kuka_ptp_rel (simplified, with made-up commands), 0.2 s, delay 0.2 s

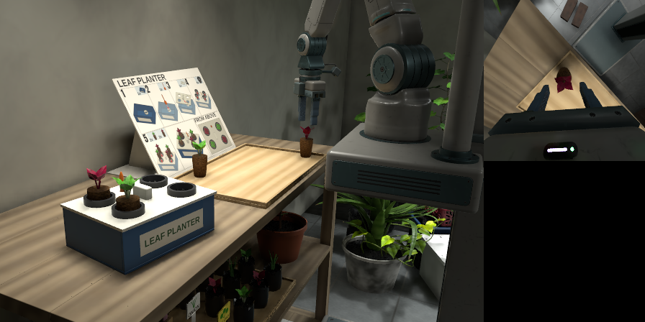R joints 37 22 0 133 1 25 -86, 345 -216 129, 0 0 -100, -75 67 0, 60. Torso joints 543. Base. Camera -67 1150 404, 40 -87 -28, -91 -42 1

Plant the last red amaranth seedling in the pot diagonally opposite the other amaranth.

PTP_REL {A1 0.10, A2 2.34, A3 0.10, A4 0.19, A5 -0.01, A6 -2.52, A7 -0.01}
